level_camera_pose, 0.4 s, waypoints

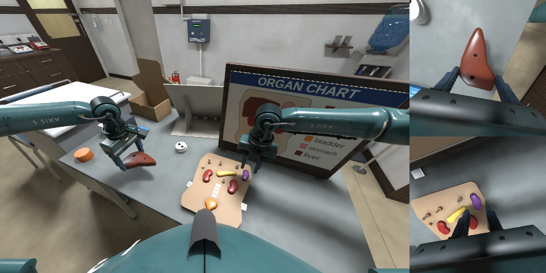R 162 412 292, -2 100 -4, 89 0 -45, 35. L -271 404 327, 0 100 0, -37 0 -93, 81. Base. Head 0 42. Camera 494, 0 67 74, 100 0 0
R540603323498600496589500455035 L432601332500600500463500407081 B500500500 E500500

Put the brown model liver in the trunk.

R545594319498600497587500451080 L448598333500600500465500406075
